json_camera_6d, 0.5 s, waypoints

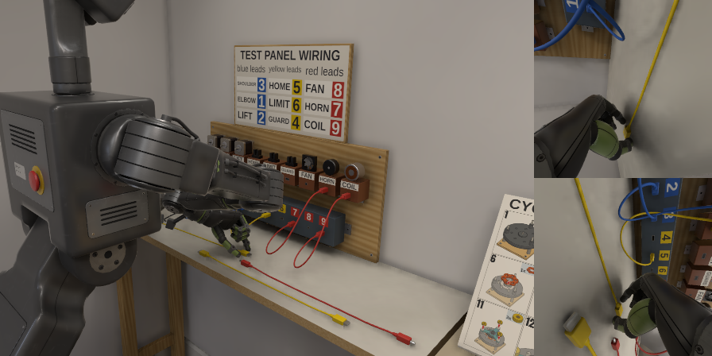R -68 194 1153, 57 80 -19, 57 -22 79, 16, tips 14 25 124, 15 69 125, 6 43 74, -10 41 66, -21 39 60. L -392 121 1401, -56 55 62, -63 22 -75, 16, tips 14 -26 124, 15 -69 125, 7 -43 74, -10 -40 66, -21 -39 60. Base. Camera 509, 1 -96 -27
{"right": {"position": [-0.068, 0.194, 1.153], "rotation": [-0.590, 0.559, 0.582, 0.573, -0.218, 0.790], "gripper": 0.016, "thumb": [0.014, 0.025, 0.124], "index": [0.015, 0.069, 0.125], "middle": [0.006, 0.043, 0.074], "ring": [-0.010, 0.041, 0.066], "little": [-0.021, 0.039, 0.060]}, "left": {"position": [-0.392, 0.121, 1.401], "rotation": [0.546, 0.807, -0.224, -0.627, 0.215, -0.749], "gripper": 0.016, "thumb": [0.014, -0.026, 0.124], "index": [0.015, -0.069, 0.125], "middle": [0.007, -0.043, 0.074], "ring": [-0.010, -0.040, 0.066], "little": [-0.021, -0.039, 0.060]}, "base": [0.000, 0.000, 0.000]}

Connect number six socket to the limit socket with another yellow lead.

{"right": {"position": [-0.067, 0.193, 1.153], "rotation": [-0.591, 0.560, 0.581, 0.573, -0.216, 0.791], "gripper": 0.006, "thumb": [0.015, 0.032, 0.124], "index": [0.015, 0.062, 0.125], "middle": [0.006, 0.043, 0.074], "ring": [-0.010, 0.041, 0.066], "little": [-0.021, 0.039, 0.060]}, "left": {"position": [-0.393, 0.121, 1.401], "rotation": [0.546, 0.806, -0.228, -0.627, 0.213, -0.749], "gripper": 0.006, "thumb": [0.015, -0.031, 0.124], "index": [0.016, -0.060, 0.126], "middle": [0.007, -0.044, 0.075], "ring": [-0.010, -0.041, 0.065], "little": [-0.021, -0.039, 0.059]}, "base": [0.000, 0.000, 0.000]}
